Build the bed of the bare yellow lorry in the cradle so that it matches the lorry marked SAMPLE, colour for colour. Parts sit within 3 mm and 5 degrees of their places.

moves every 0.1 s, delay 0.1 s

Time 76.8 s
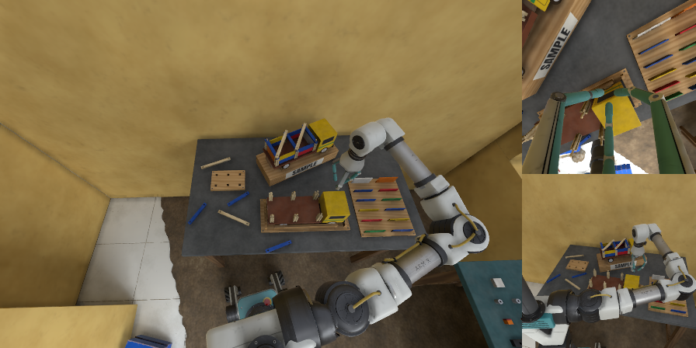C561 R585712359500600499554499416023t500482700i515509700m485509699e633655288

R553508524501523499500
R553510524501523499500
R553514524501523499500
R553519524501522499500
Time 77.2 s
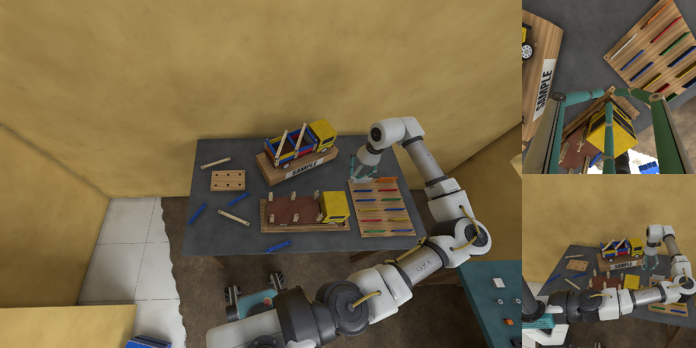C561 R603715368500600499529499404023t500482700i515509700m485509699e634656286

R551527523500519499500
R546533521500515499500
R535536516501510499500
R523535510501506499500
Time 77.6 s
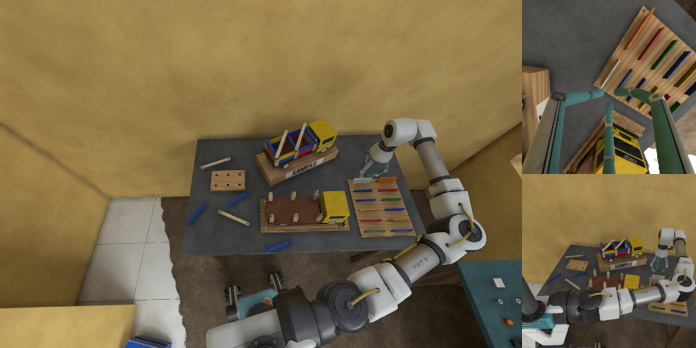C561 R620725376500600498507498400023t500482700i515509700m485509699e633657288

R511528504
R504520501501501500500
R500510499
hold
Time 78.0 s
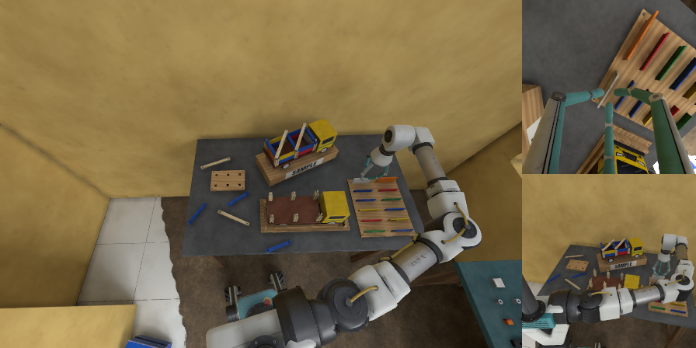C561 R625735378500600499503499400023t500482700i515509700m485509699e632659289

hold
hold
hold
R499503499
R499508499
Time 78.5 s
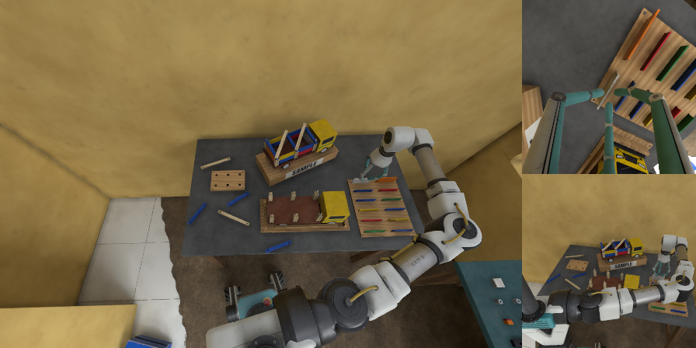C561 R625736378500600499503499400023t500482700i515509700m485509699e632659289

R498515499
R498518498t500503500i497499500m502499500
R498517498t500506500i496497500m504498500
R499512498i496497500m504498500
